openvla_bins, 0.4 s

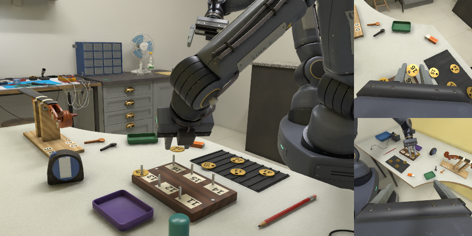R 101 -242 998, -22 80 -56, -98 -18 12, 110. L 1 58 687, -14 53 84, 98 -2 17, 34. Camera 300, 2 -97 -25

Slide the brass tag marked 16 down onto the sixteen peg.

128 128 128 128 128 128 255 128 133 129 128 128 128 51
